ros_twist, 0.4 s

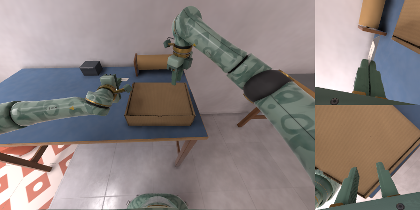R 587 -88 999, 1 2 -100, 77 -64 0, 31. L 609 190 982, 97 -2 -26, -26 -1 -97, 0. Base. Head 0 49. Camera 178 0 1291, 66 0 -75, 0 -100 0

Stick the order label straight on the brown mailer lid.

right_twist: {linear: {x: 0.016, y: 0.002, z: -0.013}, angular: {x: -0.01, y: 0.01, z: 0.47}}
right_gripper: {position: 0.028}
left_twist: {linear: {x: -0.052, y: -0.129, z: -0.003}, angular: {x: 0.02, y: 0.03, z: 0.01}}
left_gripper: {position: 0.000}
cmd_vel: {linear: {x: 0.000, y: 0.000}, angular: {z: 0.000}}
head: {pan: 0.00, tilt: 0.00}
